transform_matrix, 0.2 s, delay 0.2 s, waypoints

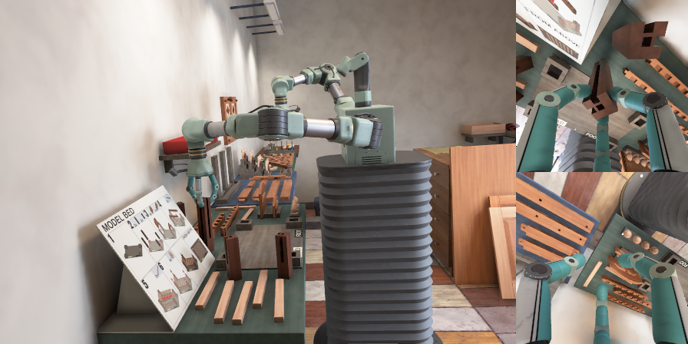R 363 -322 341, 0 0 -100, 0 100 0, 52, tips 0 -34 147, 29 17 147, -29 17 147. L 610 325 191, 0 0 -100, 91 -41 0, 32, tips 0 21 145, 22 -12 146, -22 -12 146. Base. Camera 239 1597 506, 13 -98 -17, -99 -12 -8
right matrix: -1.000 0.000 -0.003 0.363 0.000 1.000 0.002 -0.322 0.003 0.002 -1.000 0.341; gripper: 0.052; thumb: 0.000 -0.034 0.147; index: 0.029 0.017 0.147; middle: -0.029 0.017 0.147
left matrix: 0.408 0.913 0.000 0.610 0.913 -0.408 0.000 0.325 0.000 0.000 -1.000 0.191; gripper: 0.032; thumb: 0.000 0.021 0.145; index: 0.022 -0.012 0.146; middle: -0.022 -0.012 0.146
base: 0.000 0.000 0.000

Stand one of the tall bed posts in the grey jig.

right matrix: -1.000 0.000 -0.001 0.362 0.000 1.000 0.002 -0.322 0.001 0.002 -1.000 0.341; index: 0.030 0.017 0.147; middle: -0.030 0.017 0.147
left matrix: -0.023 1.000 0.020 0.610 0.999 0.023 0.023 0.325 0.023 0.021 -1.000 0.251; gripper: 0.017; thumb: 0.000 0.014 0.142; index: 0.009 -0.007 0.140; middle: -0.008 -0.008 0.140
